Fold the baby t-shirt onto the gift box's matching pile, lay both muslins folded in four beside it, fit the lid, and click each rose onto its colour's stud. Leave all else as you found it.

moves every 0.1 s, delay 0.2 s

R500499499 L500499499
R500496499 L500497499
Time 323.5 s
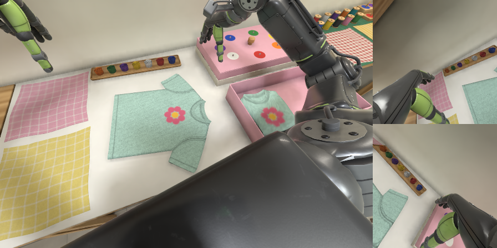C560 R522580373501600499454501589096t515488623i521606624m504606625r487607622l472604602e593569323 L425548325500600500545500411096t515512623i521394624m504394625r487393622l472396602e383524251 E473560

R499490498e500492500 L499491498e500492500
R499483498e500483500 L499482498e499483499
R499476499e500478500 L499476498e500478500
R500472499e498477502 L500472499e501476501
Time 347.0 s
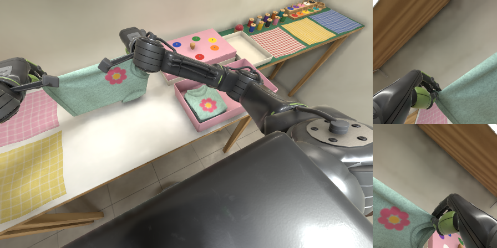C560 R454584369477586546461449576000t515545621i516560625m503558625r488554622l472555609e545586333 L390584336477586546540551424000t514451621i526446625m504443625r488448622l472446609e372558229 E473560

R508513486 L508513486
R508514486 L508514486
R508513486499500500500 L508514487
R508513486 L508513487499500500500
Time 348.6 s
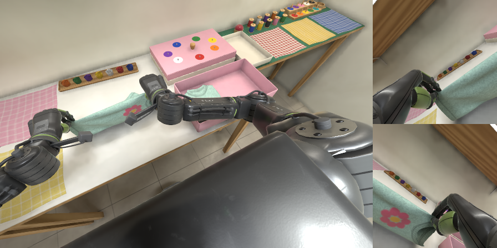C560 R465608347478587544460451578000t515545621i516560625m503558625r488554622l472555609e558599322 L402608314477587544540549423000t514451621i526446625m504443625r488448622l472446609e372567216 E473560

R507513486 L508514487499500499500
R507513487 L508514486
R508514486499500500500 L507513486
R508514486 L507513487
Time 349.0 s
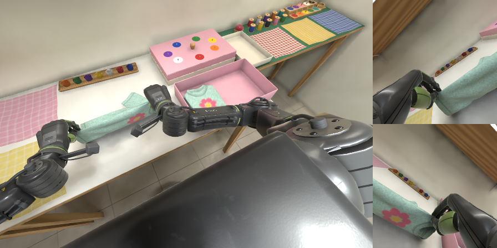C560 R468615341478587543460451578000t515545621i516560625m503558625r488554622l472555609e561602318 L405615308478587543541548423000t514451621i526446625m504443625r488448622l472446609e373570213 E473560

R508513487e507503494 L508513487
R507513487 L508513486
R507513486499500500500 L508513487499500500500
R508514485 L508514486
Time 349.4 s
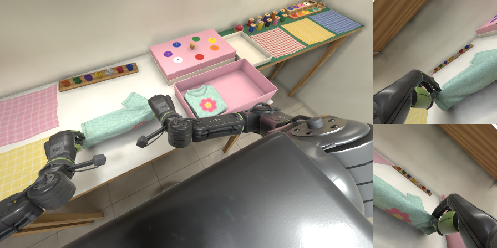C560 R471621336478588543461452578000t515545621i516560625m503558625r488554622l472555609e565605315 L407621303478588543541548422000t514451621i526446625m504443625r488448622l472446609e373573211 E473560

R508513486 L508513486
R508513486 L508512486
R507512487500500499500 L507511487e501503497
R507510487 L507511488
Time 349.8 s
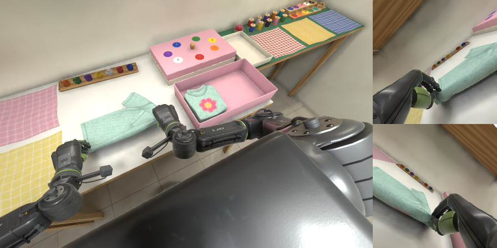C560 R474627330478588542461452579000t515545621i516560625m503558625r488554622l472555609e568607311 L410627297478588542541548422000t514451621i526446625m504443625r488448622l472446609e375576208 E473560

R507509488499500500500 L507509489
R506507489 L507508489
R506506490e504500497 L506506490
R505505492 L505504491
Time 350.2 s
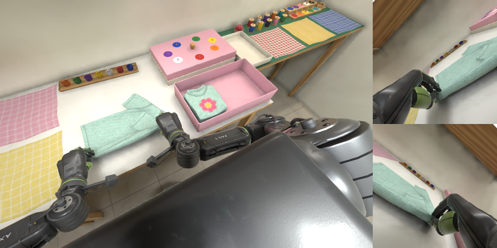C560 R477632324479588542460453579000t515545621i516560625m503558625r488554622l472555609e570609307 L413632292478588542541548422000t514451621i526446625m504443625r488448622l472446609e375578207 E473560

R504504494 L504504493
R503504494 L503503495
R503502496 L502502496
R502501498 L502501497
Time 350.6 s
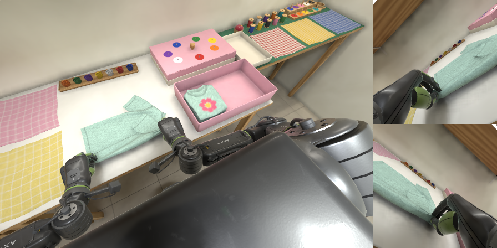C560 R478634321479588542460453579000t515545621i516560625m503558625r488554622l472555609e571610306 L415634288478588542541548422000t514451621i526446625m504443625r488448622l472446609e376579205 E473560

hold
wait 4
L500499501
hold
R500500500
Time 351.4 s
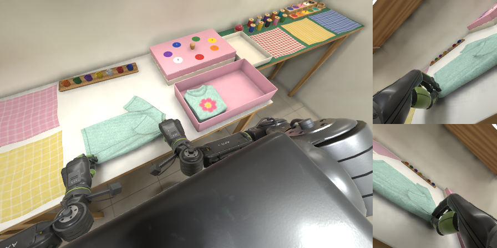C560 R479635320479588542460453579000t515545621i516560625m503558625r488554622l472555609e572610305 L415635287478588542541548422000t514451621i526446625m504443625r488448622l472446609e376580205 E473560

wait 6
Rt505528484m501491496 Lt506474484i494517492m501511495
Rt503516492i504485495m501495498r500504500l500504500 Lt504486492i495510495m500505497r499496500l500496500
Rt501496501i504497499m501503500r500509500l500508500 Lt502507501i495499499m500497499r500489500l500492500
Rt500484503i503505500m500507500r500511500l501511500 Lt501520503i495490501m500493500r500491500l500490500
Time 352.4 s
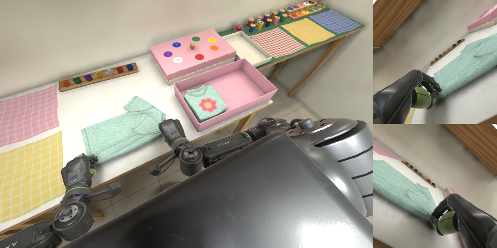C560 R479635320479588542460453579000t515545621i516560625m503558625r488554622l472556609e572610305 L415635288478588542541548422000t514451621i527446624m504442625r488448622l472446609e376580205 E473560

Rt499483503i502507500m500507500l500508500 Lt502522504i497489501m501493500r500491500
Rt499486502i501507501m500505501l500505500 Lt501517503i498491501r500494500l500493500
Rt500495501i500502501m500501501 Lt500505501i499497500m500498500r500496500
Rt500499500
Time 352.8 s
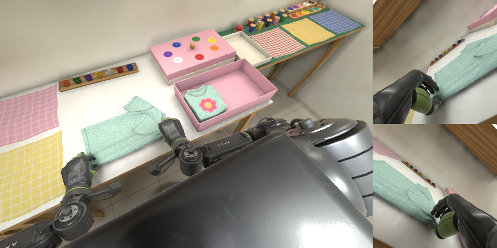C560 R479635320479588542460453579020t515530624i521565625m504565625r488565622l472567609e572610305 L415635288478588542541548422020t515470624i521436625m504435625r487437622l472436609e376580205 E473560

Rt500501500i500499500 Lt500499500i501501500
hold
Rt500501500
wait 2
R502495498i500501500m500501500r500501500 L501497498498501499500
R504491496498499499500t500499500i500502500m500502500r500502500l500502500 L502494497497501498500t500501500i500499500m500499500r500499500l500499500
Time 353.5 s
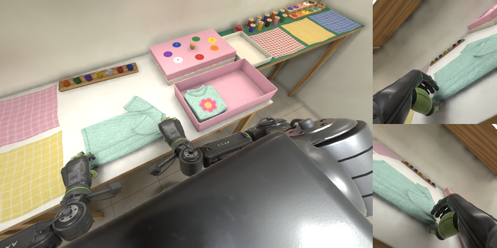C560 R479635320479588542460453579022t515528625i521565626m504565626r488565622l472568609e572610305 L415635288478588542541548422022t515472625i521435625m504434625r487434622l472432609e376580205 E473560

R505488494497499498500 L502490496496500498500
R504485495496500497500t500497500i500503500m500502500r500503500l500503500 L503487496495500498500t500502500i500498500m500498500r500498500l500498500
R501481501494500497500i500502500 L501485498494500497500
R497479508493499496500t500497500i500503500m500503500r500503500l500503500 L499484501493500496500t500502500i500498500m500498500r500498500l500498500
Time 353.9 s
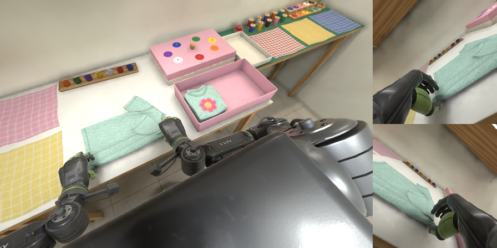C560 R480631318480590539458457580025t515527625i521567626m504567626r488567622l472570609e572610305 L416632286481591538541542419024t515473625i521434625m504433625r487433622l472431609e376578204 E473560

R491480515492498495500e483492520 L497484507493500496500
R487482521492498495500t500497500i500502500m500503500r500502500l500502500e480490522 L495484512493500497500t500502500i500498500m500498500r500498500l501498500
R485486524493498496500e482490519 L492485516493500497500
R484491524494498497500i500501500r500501500e484491515 L491487518493500497500t500502500i500498500r500498500l500498500
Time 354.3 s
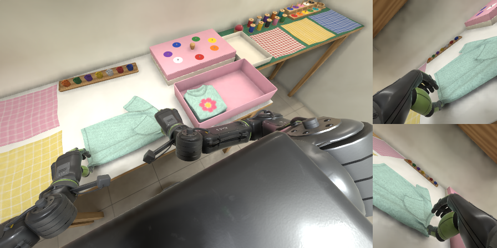C560 R478623322485595528455468583031t515524625i521570626m504570626r488571622l472573609e567608310 L415626287486595529543532416028t515475625i521432625m504431625r487431622l472429609e374573205 E473560

R484495522495499497500e484492513 L491491519494500497500r500499500
R484498520496499498500r500501500 L492495518494501497500
R483499520497499498500 L492497517495501497500
R481499520497498498500 L491497517496501498500
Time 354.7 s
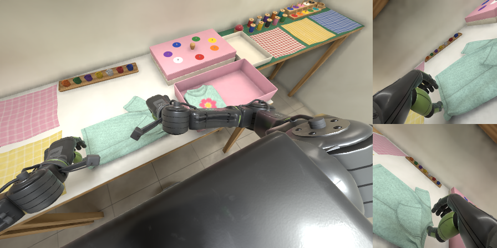C560 R471620331490598519451478585034t515522625i521571626m504572626r488572622l472573609e560604317 L411622294490598519544522413032t515477625i521430625m504430625r487429622l472427609e372569209 E473560

R480499520497498498500 L491498517497502498500e498493510
R480498520497499498500i500501500l501501500 L491499518497502498500
R480498520497499498500 L490499517497502498500
R480499520497499498500l500501500 L490498517497502498500
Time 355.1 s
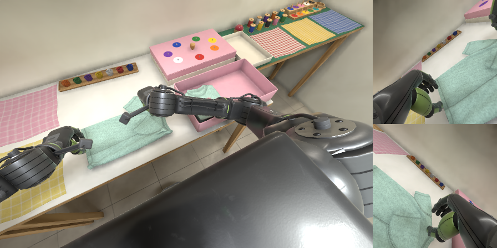C560 R462620340492599513448485584034t515522625i521571626m504572626r488572622l472574609e552602321 L407621302494599513543514411032t515477625i521430625m504430625r487429622l472427609e372566214 E473560

R480499520497499499500 L490498517496502499500
R481499519497499499500t500499500m500501500e481490507 L491499517496502499500
R481498520497498498500e481488508 L491499517497502499500
R482499519498498498500e481489506 L491499517497501499500
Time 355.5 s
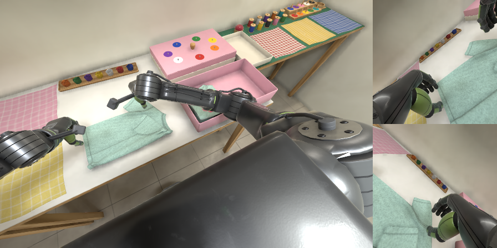C560 R454620348495600508447491584035t515522625i521572626m504572626r488572622l472575609e544599324 L403622309497600507540508409032t515477625i521430625m504430625r487429622l472427609e372565219 E473560

R483501519498499499500 L492502516498501499500
R484504519498499499500 L493504515498501499500
R485508519499499499500 L493508514498501499500
R486511517499498499500 L493509514499502499500
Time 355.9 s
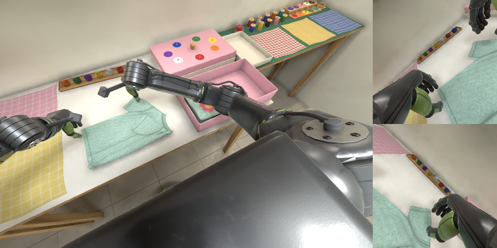C560 R445621356498600503444496583036t515521625i521572626m504572626r488572622l472575609e535594326 L399623316499600503538503408032t515477625i521430625m504430625r487429622l472427609e372564224 E473560

R488512515 L494509512499501500500
R491510512499499500500 L496508510499501500500
R494507509 L498506507
R496504506500500500500 L498503504
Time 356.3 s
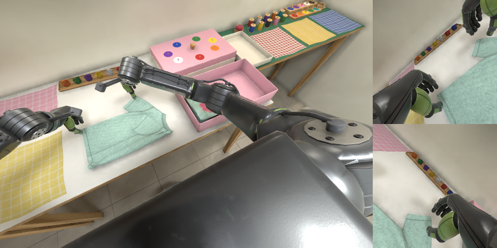C560 R440625363500600501443499582036t515521625i521572626m504572626r488572622l472575609e528592326 L396626322500600501537501407032t515477625i521430625m504430625r487429622l472427609e373566228 E473560

R498502503 L499501502500500500500
hold
hold
hold
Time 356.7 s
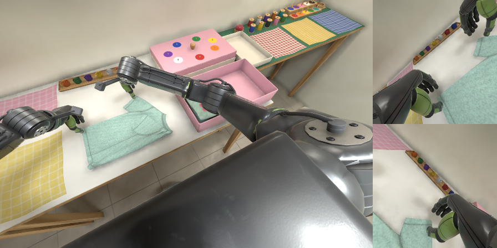C560 R437628366500600500442500582036t515521625i521572626m504572626r488572622l472575609e525591326 L395629324501600500536499407032t515477625i521430625m504430625r487429622l472427609e374567230 E473560

hold
hold
R502498499 L502498499
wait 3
R502502499500499500500 L501502499
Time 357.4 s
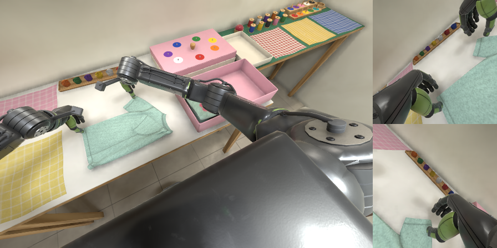C560 R438628366500600500442500582036t515521625i521572626m504572626r488572622l472575609e526591326 L395629324501600500536500407032t515477625i521430625m504430625r487429622l472427609e374567230 E473560

R502506498500498500500 L501505499
R503509497500498500500 L501507499
R503509498500497500500 L501508499500500501500
R503509498500497500500 L502509498
R503509498500498500500 L502508498
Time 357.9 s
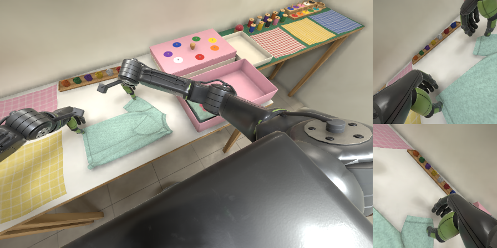C560 R438631365500600500441500580036t515521625i521572626m504572626r488572622l472575609e527592325 L395631324500600500536500407032t515477625i521430625m504430625r487429622l472427609e374568230 E473560

R503508497499498500500 L501507499
R503507498500498500500 L501506499e501501503
L501504499e500498503
Le500499502
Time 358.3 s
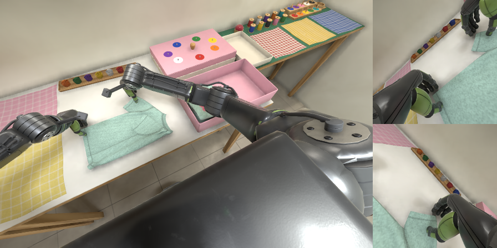C560 R439635364500600500437500578036t515521625i521572626m504572626r488572622l472575609e528594324 L395635323500600500536500407032t515477625i521430625m504430625r487429622l472427609e375570230 E473560

hold
hold
hold
R501501499 L501500500
R501502499 L501501500
